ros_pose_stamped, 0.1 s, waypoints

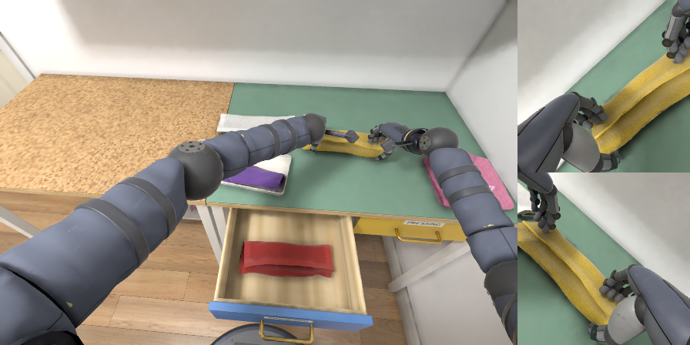R 699 -313 829, 21 8 -97, 95 20 22, 48, tips 15 15 124, 21 78 125, 4 78 125, -13 78 122, -27 80 109. L 716 -125 828, 19 -7 -98, -96 20 -20, 52, tips 15 -13 124, 21 -80 125, 4 -80 125, -13 -81 121, -28 -83 109. Base. Head 5 52. Camera 125 6 1401, 61 5 -79, 9 -100 0
right_pose: {position: {x: 0.6985, y: -0.3132, z: 0.8285}, orientation: {x: 0.623, y: 0.774, z: 0.099, w: 0.056}}
right_gripper: {position: 0.0480}
right_thumb: {thumb_x: 0.0149, thumb_y: 0.0153, thumb_z: 0.1243}
right_index: {index_x: 0.0212, index_y: 0.0784, index_z: 0.1250}
right_middle: {middle_x: 0.0044, middle_y: 0.0783, middle_z: 0.1253}
right_ring: {ring_x: -0.0127, ring_y: 0.0785, ring_z: 0.1217}
right_little: {little_x: -0.0274, little_y: 0.0804, little_z: 0.1092}
left_pose: {position: {x: 0.7156, y: -0.1254, z: 0.8285}, orientation: {x: -0.626, y: 0.773, z: -0.089, w: 0.053}}
left_gripper: {position: 0.0519}
left_thumb: {thumb_x: 0.0148, thumb_y: -0.0134, thumb_z: 0.1243}
left_index: {index_x: 0.0211, index_y: -0.0802, index_z: 0.1253}
left_middle: {middle_x: 0.0038, middle_y: -0.0804, middle_z: 0.1252}
left_ring: {ring_x: -0.0125, ring_y: -0.0805, ring_z: 0.1211}
left_little: {little_x: -0.0276, little_y: -0.0828, little_z: 0.1092}
base: {forward: 0.0000, left: 0.0000, turn_left: 0.000}
head: {pan: 0.086, tilt: 0.906}

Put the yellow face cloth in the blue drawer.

right_pose: {position: {x: 0.6984, y: -0.3129, z: 0.8219}, orientation: {x: 0.624, y: 0.774, z: 0.099, w: 0.056}}
right_gripper: {position: 0.0486}
right_thumb: {thumb_x: 0.0150, thumb_y: 0.0148, thumb_z: 0.1243}
right_index: {index_x: 0.0211, index_y: 0.0786, index_z: 0.1250}
right_middle: {middle_x: 0.0044, middle_y: 0.0784, middle_z: 0.1253}
right_ring: {ring_x: -0.0127, ring_y: 0.0787, ring_z: 0.1217}
right_little: {little_x: -0.0274, little_y: 0.0806, little_z: 0.1092}
left_pose: {position: {x: 0.7153, y: -0.1254, z: 0.8215}, orientation: {x: -0.627, y: 0.773, z: -0.083, w: 0.048}}
left_gripper: {position: 0.0518}
left_thumb: {thumb_x: 0.0150, thumb_y: -0.0140, thumb_z: 0.1243}
left_index: {index_x: 0.0210, index_y: -0.0796, index_z: 0.1253}
left_middle: {middle_x: 0.0039, middle_y: -0.0796, middle_z: 0.1251}
left_ring: {ring_x: -0.0125, ring_y: -0.0799, ring_z: 0.1212}
left_little: {little_x: -0.0276, little_y: -0.0829, little_z: 0.1092}
base: {forward: 0.0007, left: 0.0000, turn_left: -0.001}
head: {pan: 0.075, tilt: 0.899}
